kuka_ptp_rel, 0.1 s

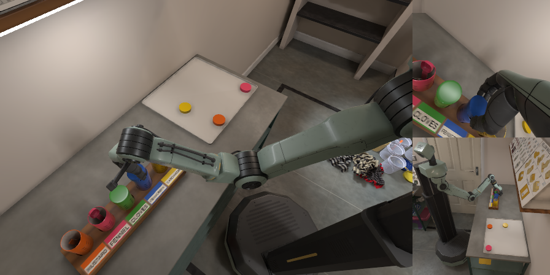R joints -77 42 84 -22 -106 30, 288 630 147, -9 -16 -98, 81 56 -16, 52, tips 19 20 149, 31 91 150, 8 91 149, -14 52 68. Torso joints 584. Base. Camera -76 526 822, 52 -20 -83, -31 -95 4

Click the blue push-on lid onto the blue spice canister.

PTP_REL {A1 -0.06, A2 -0.32, A3 0.69, A4 -0.07, A5 -0.35, A6 -0.09}
GRIP(36.9)
